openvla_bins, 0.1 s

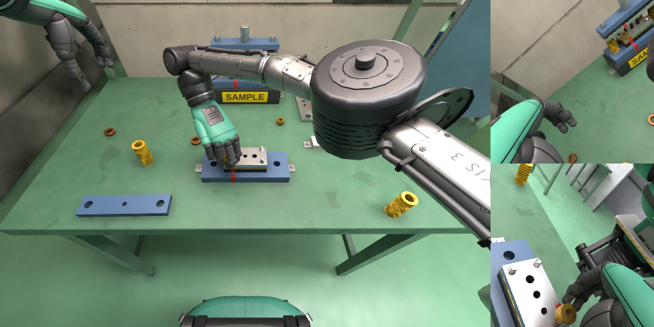R -44 -17 498, 1 64 76, 55 63 -54, 22, tips 15 28 124, 24 65 126, 6 65 125, -10 40 66, -21 39 60. L -286 -175 390, 0 63 78, 0 78 -63, 71, tips 15 -4 124, 24 -89 125, 6 -89 125, -10 -40 66, -21 -39 59. Base. Head 0 44. Camera 459, 0 -62 -79

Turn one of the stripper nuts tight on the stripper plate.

128 128 128 128 137 140 14 128 129 128 128 129 127 128 127 128 128 128 128 128 128 128 128 128 128 128 128 128 187 128 128 128 128 128 128 128 128 128 128 128 128 128 128 128 128 128 128 128 128
